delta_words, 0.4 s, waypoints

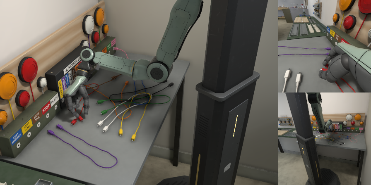R -270 839 1158, 28 87 -41, -83 1 -55, 10, tips 20 35 148, 21 77 150, 8 52 89, -13 49 80. Base. Camera 880, -1 54 84, 100 1 0

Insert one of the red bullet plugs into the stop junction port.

R left 5 down 21 near 7 tipaway 0 open 1t500500500i500499500m500500500r500500499 B500500500
